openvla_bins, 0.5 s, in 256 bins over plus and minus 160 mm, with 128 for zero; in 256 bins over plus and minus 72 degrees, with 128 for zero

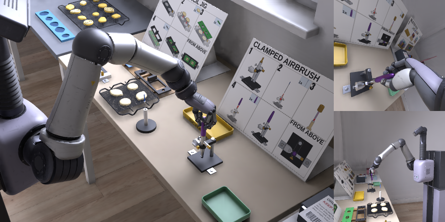R 110 39 1294, 1 80 60, 93 21 -29, 7, tips 13 28 104, 20 49 105, 5 48 105, -8 35 48. Base. Camera 972, -1 -80 -61

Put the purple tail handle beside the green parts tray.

128 128 128 128 50 69 0 128 128 128 128 128 128 128 128 128 128 128 128 128 128 128
